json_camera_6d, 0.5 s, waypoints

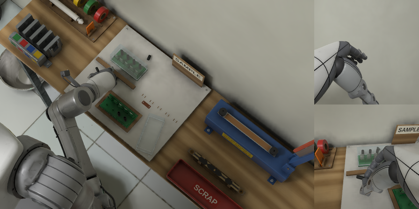R -195 -102 1753, -23 -19 95, 91 -39 14, 0, tips 19 44 122, 19 61 123, 7 47 68, -11 45 61. L -319 -323 1123, 95 16 25, -17 98 2, 104, tips 9 10 133, 25 -112 135, 7 -113 135, -11 -113 131. Camera 1665, 1 -32 -95
{"right": {"position": [-0.195, -0.102, 1.753], "rotation": [-0.349, -0.899, -0.265, 0.908, -0.395, 0.142], "gripper": 0.000, "thumb": [0.019, 0.044, 0.122], "index": [0.019, 0.061, 0.123], "middle": [0.007, 0.047, 0.068], "ring": [-0.011, 0.045, 0.061]}, "left": {"position": [-0.319, -0.323, 1.123], "rotation": [0.246, 0.061, -0.967, -0.172, 0.985, 0.019], "gripper": 0.104, "thumb": [0.009, 0.010, 0.133], "index": [0.025, -0.112, 0.135], "middle": [0.007, -0.113, 0.135], "ring": [-0.011, -0.113, 0.131]}}

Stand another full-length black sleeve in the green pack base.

{"right": {"position": [-0.189, -0.097, 1.734], "rotation": [-0.423, -0.878, -0.222, 0.883, -0.455, 0.114], "gripper": 0.000, "thumb": [0.019, 0.049, 0.120], "index": [0.020, 0.057, 0.121], "middle": [0.007, 0.048, 0.068], "ring": [-0.011, 0.045, 0.061]}, "left": {"position": [-0.320, -0.323, 1.123], "rotation": [0.246, 0.062, -0.967, -0.171, 0.985, 0.020], "gripper": 0.104, "thumb": [0.009, 0.010, 0.133], "index": [0.025, -0.112, 0.135], "middle": [0.007, -0.113, 0.135], "ring": [-0.011, -0.113, 0.131]}}
